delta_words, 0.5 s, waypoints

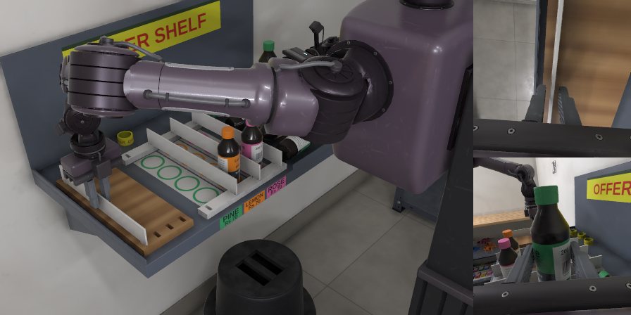R 74 572 1238, -86 1 -51, -51 0 86, 48. L -303 697 891, 0 100 -1, 70 0 71, 17. Base. Camera 743, -1 56 83, 100 2 0

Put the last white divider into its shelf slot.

R right 0 tipaway 0 close 7 L left 1 up 5 close 17 B500500500
